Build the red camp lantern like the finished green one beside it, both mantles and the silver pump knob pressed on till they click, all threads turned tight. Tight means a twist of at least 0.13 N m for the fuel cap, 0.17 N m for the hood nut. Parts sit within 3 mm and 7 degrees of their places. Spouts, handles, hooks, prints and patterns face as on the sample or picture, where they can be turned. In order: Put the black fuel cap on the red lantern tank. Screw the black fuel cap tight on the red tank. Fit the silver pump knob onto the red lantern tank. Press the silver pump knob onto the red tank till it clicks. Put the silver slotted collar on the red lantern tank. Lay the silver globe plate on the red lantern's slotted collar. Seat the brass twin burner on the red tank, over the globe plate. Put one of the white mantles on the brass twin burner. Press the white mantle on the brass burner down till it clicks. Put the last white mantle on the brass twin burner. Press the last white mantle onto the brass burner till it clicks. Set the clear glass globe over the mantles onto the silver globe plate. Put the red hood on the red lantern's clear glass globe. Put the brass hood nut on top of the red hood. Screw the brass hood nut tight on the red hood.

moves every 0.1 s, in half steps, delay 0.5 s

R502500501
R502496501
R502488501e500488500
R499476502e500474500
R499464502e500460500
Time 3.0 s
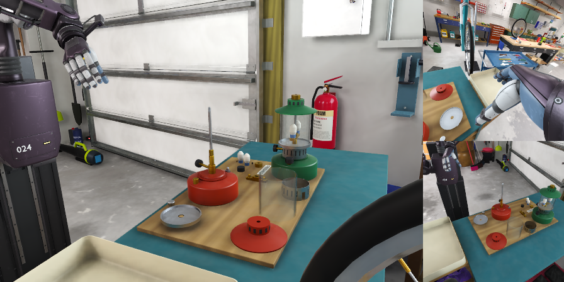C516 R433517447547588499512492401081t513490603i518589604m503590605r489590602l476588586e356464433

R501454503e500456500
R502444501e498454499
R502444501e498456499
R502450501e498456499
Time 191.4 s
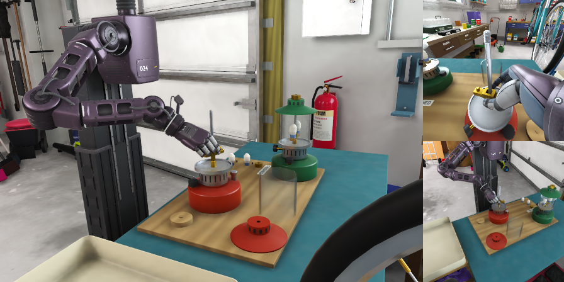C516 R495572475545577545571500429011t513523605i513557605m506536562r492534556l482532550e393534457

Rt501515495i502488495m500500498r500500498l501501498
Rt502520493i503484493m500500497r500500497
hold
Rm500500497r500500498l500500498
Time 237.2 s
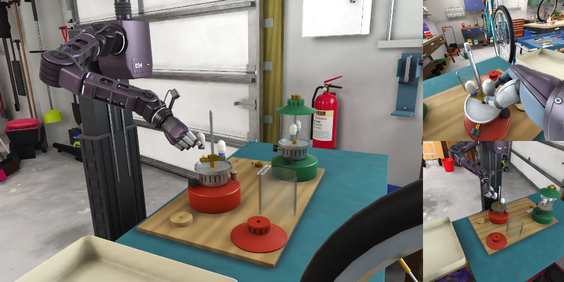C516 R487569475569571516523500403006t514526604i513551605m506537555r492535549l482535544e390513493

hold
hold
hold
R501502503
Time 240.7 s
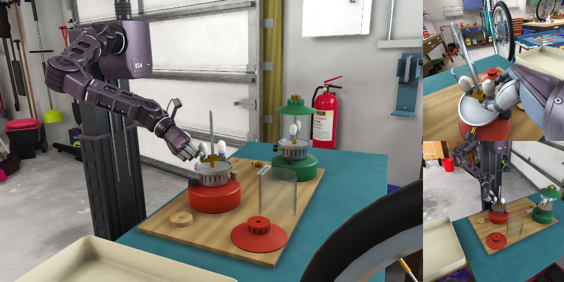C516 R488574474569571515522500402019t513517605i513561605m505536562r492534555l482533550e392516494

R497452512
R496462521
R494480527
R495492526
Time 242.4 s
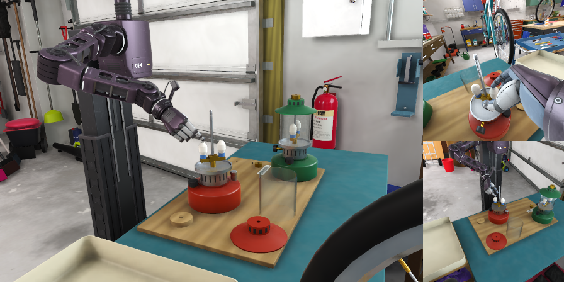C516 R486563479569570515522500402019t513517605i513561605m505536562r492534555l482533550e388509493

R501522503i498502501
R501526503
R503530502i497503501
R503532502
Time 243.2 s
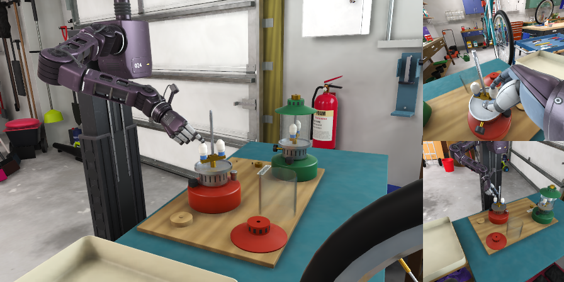C516 R486564479571569514522497402018t513517605i515559605m505536563r492534555l482533550e388511493

R505506503
R505492503506500506500i494504501
R504484505
R502484504
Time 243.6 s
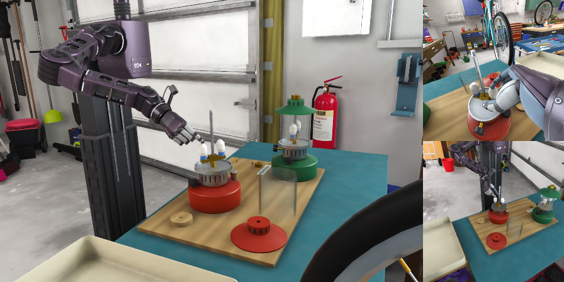C516 R486564479571569513522496402018t513517605i515559605m505536563r492534555l482533550e388511493

Ri500498500
Ri501497499
Ri501497499
hold
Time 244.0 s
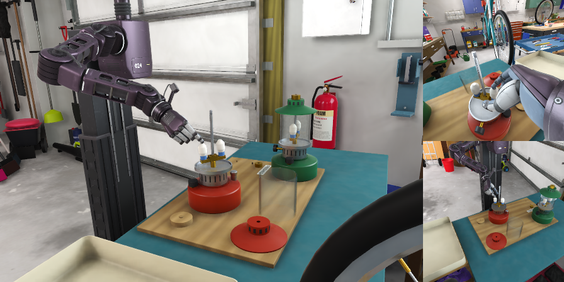C516 R486563479569570515522499402020t513517605i511563606m505536562r492534555l482533550e388510493

R501494503
R498484503500498500500
R493464503500490500500
R486444503500482500500
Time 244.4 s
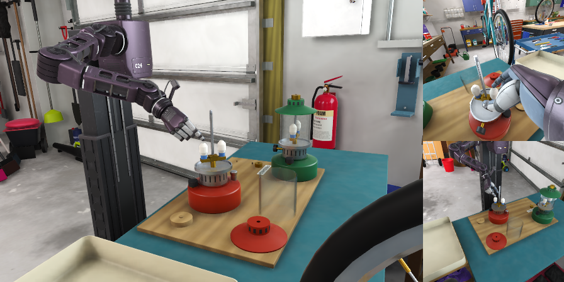C516 R486561479569571515522500402020t513517605i512562605m505536562r492534555l482533550e388509492

R481432504501474498500
R481432504501470498500
R486446503501472498500
R493468503499478497500
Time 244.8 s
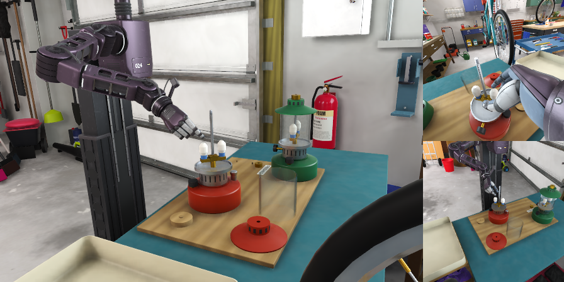C516 R486557480568571518526500403019t513517605i512562605m505536562r492534555l482533550e386507492

R498486503499486497500
R501496503
hold
hold
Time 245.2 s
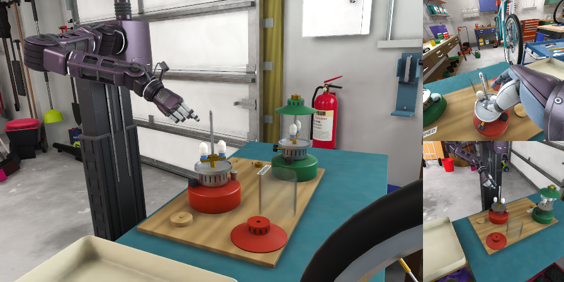C516 R482545480565570530542500409019t513517605i512562605m505536562r492534555l482533550e379500493

B503498500
B511491500
B521481500
B531472500
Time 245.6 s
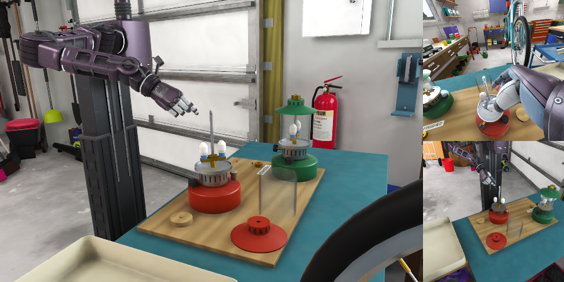C516 R482544481564569534548499412019t513517605i512562605m505536562r492534555l482533550e378499493

B540465500
B545461499
B545461499
B541463500
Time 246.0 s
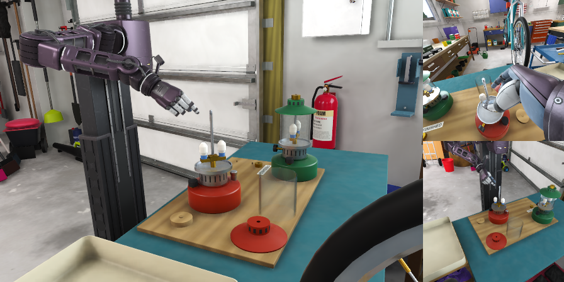C516 R483543477564569534547499412019t513517605i512562605m505536562r492534555l482533550e380499488

B536468500
B528475500
B518485500
hold
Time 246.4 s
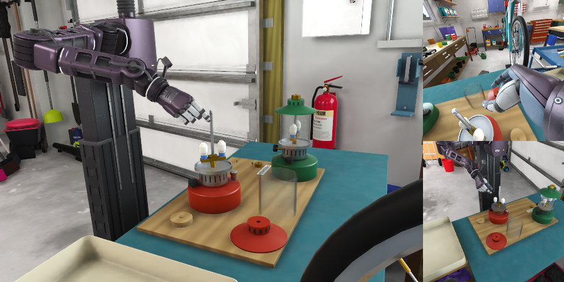C516 R494544449564569534547500412019t513517605i512562605m505536562r492534555l482533550e388499465

hold
hold
hold
hold
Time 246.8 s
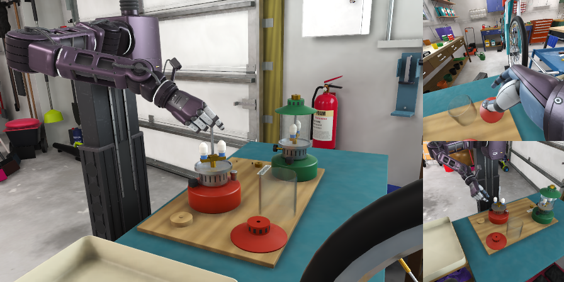C516 R499544435564569534547500412019t513517605i512562605m505536562r492534555l482533550e394499449

hold
hold
hold
R501498506
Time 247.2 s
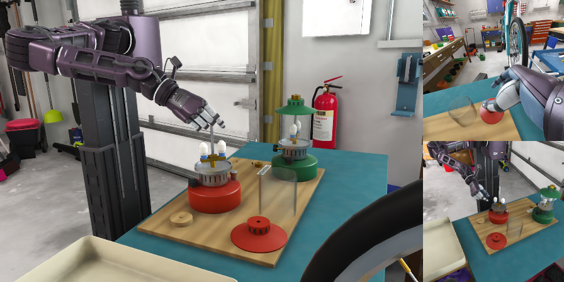C516 R498543437564569534547499412019t513517605i512562605m505536562r492534555l482533550e394499449

R516504508500494500500
R535510513500488500500
R562518522501476498500
R585526531501468498500
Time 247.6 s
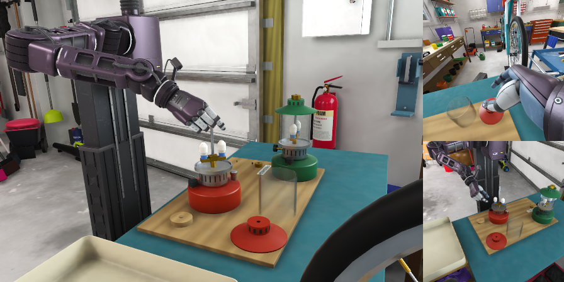C516 R498544437564569534547499412019t513517605i512562605m505536562r492534555l482533550e394499449

R597532537501464498500
R599538536501466498500e603528500
R583554530503472495500
R563578527503480495500
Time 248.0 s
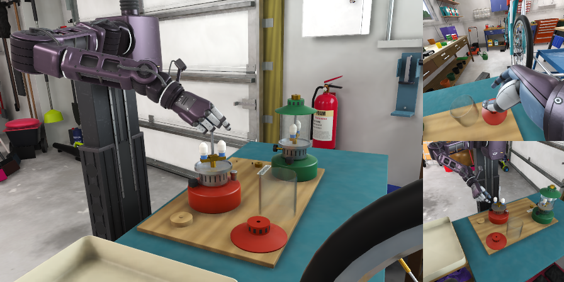C516 R507546440560569542557500418019t513517605i512562605m505536562r492534555l482533550e400501448

R552590522503486495500
R549590520502488497500
R538572518501492498500
R525548514498494499500
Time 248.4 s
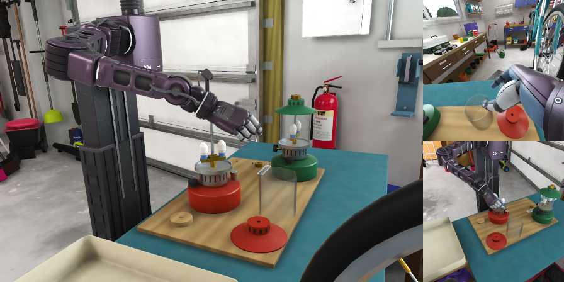C516 R525556447550566555574500433019t513517605i512562605m505536562r492534555l482533550e420507448

R511524509498498499500
R504510505
hold
hold
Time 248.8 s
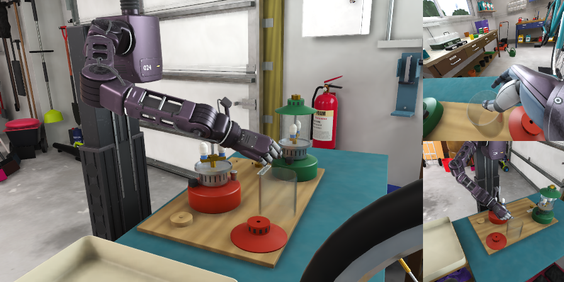C516 R533571450547564560579500438019t513517605i512562605m505536562r492534555l482533550e433524455

hold
hold
hold
R497498505
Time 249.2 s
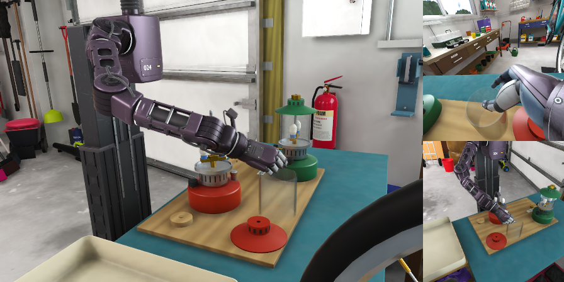C516 R535575450547564560579499439019t513517605i512562605m505536562r492534555l482533550e435527458

hold
R498498503
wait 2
Rt500499500i500501500
Rt500489501i500513500m500501508r500500503l500500501
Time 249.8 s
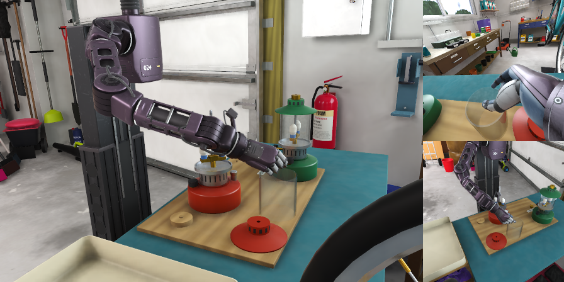C516 R535575451547564560579499439019t513517605i512562605m505536562r492534555l482533550e435527458

Rt499472498i502531495m498520528r499506522l501499510
Rt500460489i502537490m497553533r497534540l498514532
Rt499464485i505531487m499565520r495566532l494549534
Ri504521488m500556500r498570509l490569511
Rt501491492r500546493l494555492
Rt501496496r502518492l499526485
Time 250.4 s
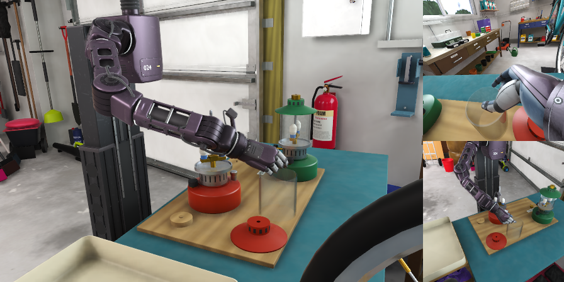C516 R535574451547564560579499439039t512506606i512575605m505539574r493534562l482532553e435527458

Rr502506496l501508492
R501502506t500504503i500494504m500495504r502496503l502500499
R502512511l501499501
R503522517i500495504m500495504
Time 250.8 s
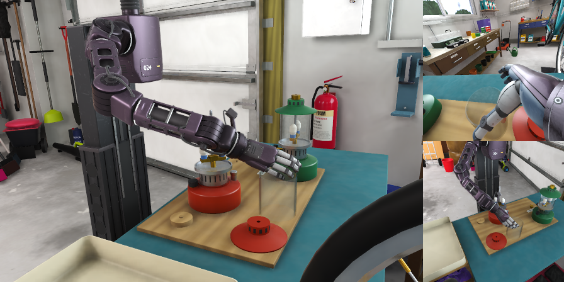C516 R535574451547564560579499439081t512470591i517610590m503609592r487607590l474599577e435527458

R505528518t500502502
R506530516i500502499
R509530515t500501501i500499501m500498501
R509530515t500499500m500499500
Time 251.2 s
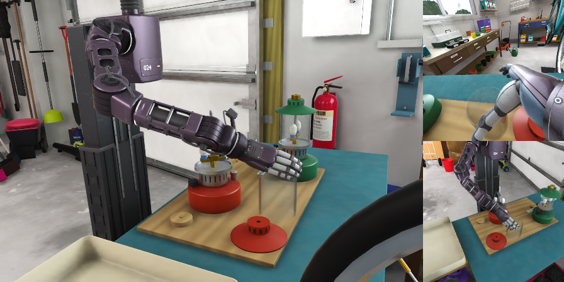C516 R535576452547564560579499439081t512473592i517605593m503606595r490606592l476600576e435528458

R506526513t500502500m500499500
R503520509t500501500m500501500
hold
hold
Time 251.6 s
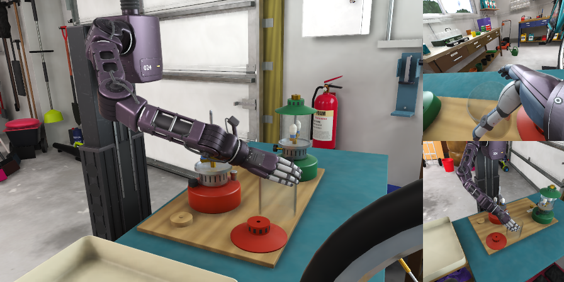C516 R537583455547564561579499439081t512474594i517605594m503604596r490605593l476600576e438532461

hold
Rt500497498i501495504m500494504r500495503l500495505
hold
Ri500494504m500494504r500496503
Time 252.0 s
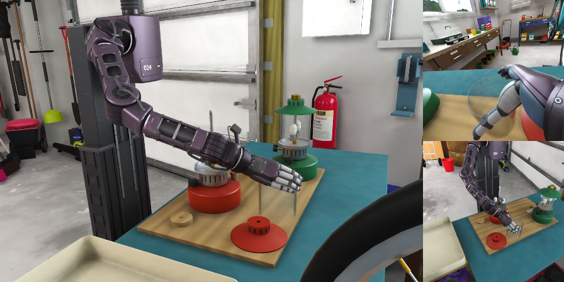C516 R538586456547564560579499439081t513475594i517603595m503605596r490605593l476600576e440535464

Ri500493504m500494503r500497503l500495503
Ri500493504m500495503r500497503l501495503
Ri500495503m500495503r500495503l500496503
Ri500500499m500495503r500494503l500495504
Rm500495502r500494503
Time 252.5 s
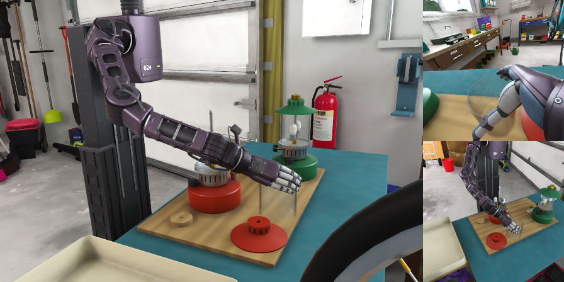C516 R538586456547564560579499439081t513473593i518599599m503599600r490600596l476595580e440535464

Rm500495502r500495503l500496503
Ri500501500m500499500r500495502l500499501
Rt500505503i500497501m500499500
Rt500511506i499493503m500497500
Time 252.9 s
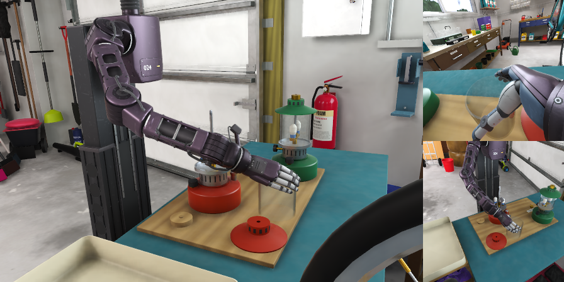C516 R538586456547564560579499439081t513472592i518593602m503593604r490595599l476590584e440535464

Rt500514508i499491503m500495501r500497501
Rt499510505m500494501r500496501
Rt499510504i500489504m500489501l500498501
Rt499509503i500488504m500488501l500497501
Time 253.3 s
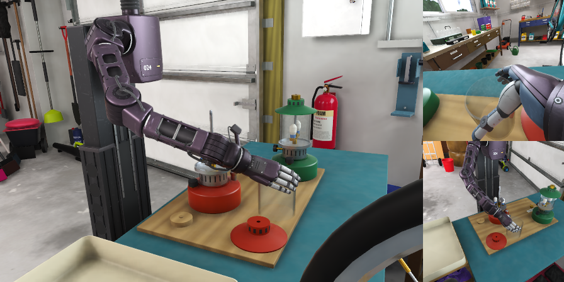C516 R538586456547564560579499439081t513473593i518593601m503591605r490589602l476586587e440535464

Ri500488504
hold
Rt498508503
R501498503
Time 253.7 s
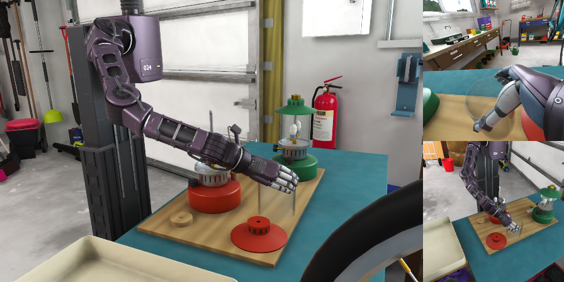C516 R538586456547564560579499439081t513482599i518590603m503588605r490588602l476584588e440535464

R501484503
R501466503t498507502r500498500
R492436505500498500500e475448458
R479410510500496500500
R469392515500496500500i499490503r501496501
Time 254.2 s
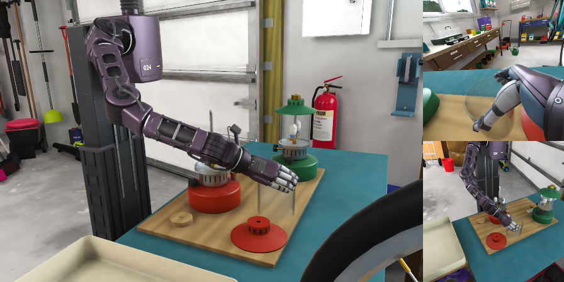C516 R538586456547564560579499439081t513481599i518589604m503587605r490587603l477580590e440535464

R464386519500496500500
R462388521500494500500
R464388519500494500500
R464386522500494500500
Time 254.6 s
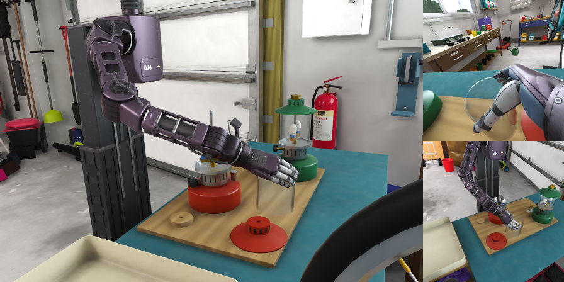C516 R536575456546564561580499440081t512480599i518589604m503587605r489587602l477580590e435526457

R461386523e455440485
R459388523500496500500e454444489
R458388525500494500500e449450493
R455390525
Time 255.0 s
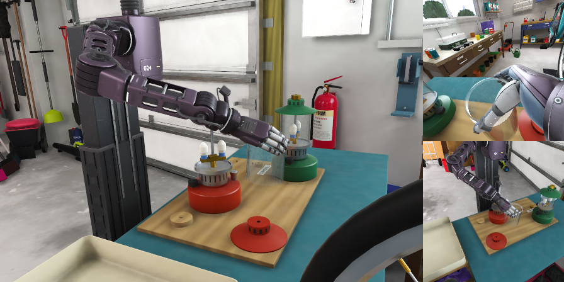C516 R530556459545565562581499442081t512480598i518589604m503587606r489586603l477581589e426508449

R451394528
R438408533
R424426539500500500500
R409458544500506500500
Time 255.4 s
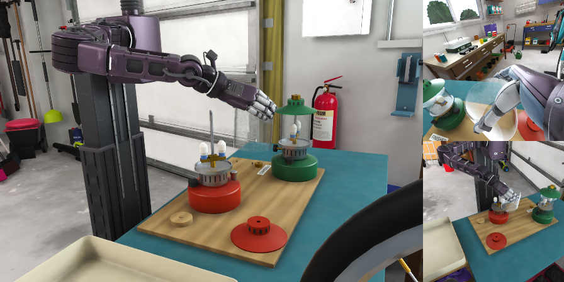C516 R521532463543565563583499445081t512480598i518589604m503587606r489586603l477581589e416497446

R405494543500512500500
R431538532500510500500t501508503r500496501
R469572515500506500500
R497590505
